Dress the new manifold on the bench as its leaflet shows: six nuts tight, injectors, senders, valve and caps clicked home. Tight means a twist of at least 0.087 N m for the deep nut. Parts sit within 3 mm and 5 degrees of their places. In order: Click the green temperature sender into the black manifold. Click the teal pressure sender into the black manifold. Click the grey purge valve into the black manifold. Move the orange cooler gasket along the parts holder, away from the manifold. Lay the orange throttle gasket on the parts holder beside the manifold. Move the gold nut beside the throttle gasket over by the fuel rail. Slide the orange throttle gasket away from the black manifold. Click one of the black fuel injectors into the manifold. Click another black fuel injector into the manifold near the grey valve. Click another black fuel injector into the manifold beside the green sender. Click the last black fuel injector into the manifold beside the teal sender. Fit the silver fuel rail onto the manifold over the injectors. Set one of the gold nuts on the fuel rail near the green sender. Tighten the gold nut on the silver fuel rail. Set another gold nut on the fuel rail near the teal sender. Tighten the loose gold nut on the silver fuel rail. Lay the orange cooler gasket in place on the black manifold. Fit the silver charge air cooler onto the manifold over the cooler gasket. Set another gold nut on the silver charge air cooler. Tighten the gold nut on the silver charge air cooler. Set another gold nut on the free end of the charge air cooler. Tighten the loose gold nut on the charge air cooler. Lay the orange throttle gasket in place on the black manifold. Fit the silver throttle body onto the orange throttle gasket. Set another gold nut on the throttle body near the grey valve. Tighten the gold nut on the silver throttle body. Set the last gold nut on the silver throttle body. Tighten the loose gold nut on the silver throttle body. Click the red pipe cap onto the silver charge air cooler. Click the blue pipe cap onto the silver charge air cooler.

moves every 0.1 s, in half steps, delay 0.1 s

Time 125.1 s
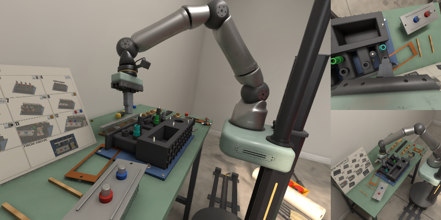C515 R473547381514593467448478417000e542450425

R462536401522460528500
R463544403521462523500
R466552408520466521500
R472566417513478513500e478572425
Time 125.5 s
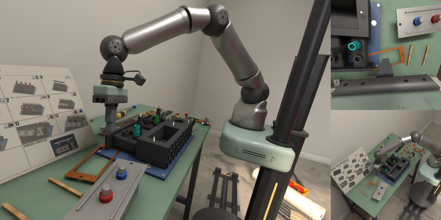C515 R464555360502599485478486403000e538459408

R477574431507490506500e475576439
R485566458e480560464
R492550484e487536485
R497526497
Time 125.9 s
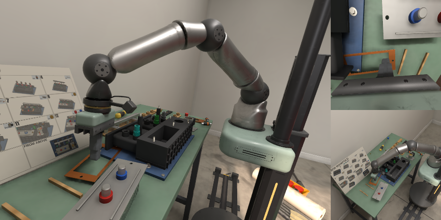C515 R460570347499600490487490401000e533475395

hold
hold
R500500502
R500504500
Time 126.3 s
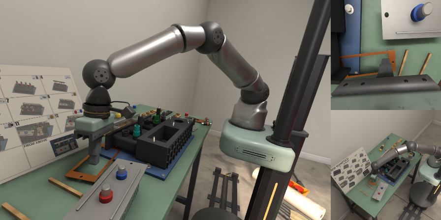C515 R460572346499599490486490401000e532477394

R500514500
R500524500
R500530500
R500530500
